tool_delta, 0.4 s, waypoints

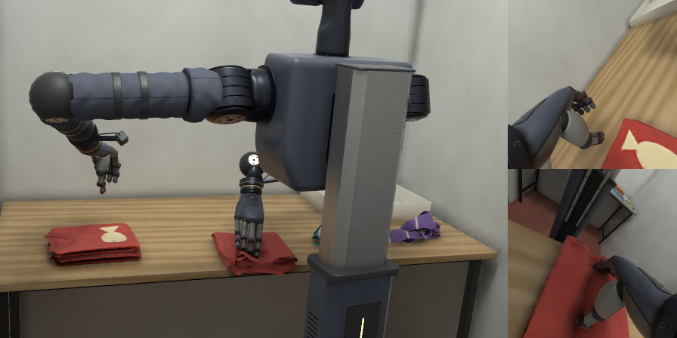R 43 591 1515, 0 100 0, 3 0 -100, 96, tips 16 -8 122, 21 105 124, 4 106 126, -12 106 121, -28 104 103. L -352 457 1548, 3 98 17, -20 18 -96, 49, tips 15 -15 125, 21 -79 126, 4 -79 126, -13 -80 122, -28 -82 109. Base. Camera 610, 2 24 97, 100 -7 0

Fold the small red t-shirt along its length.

R505515501501501496500t501500500i501500500m501501499r500501500l500501499 L500500500500500500501t500500500i500500500m500500500r500500500l500500500 B500500500
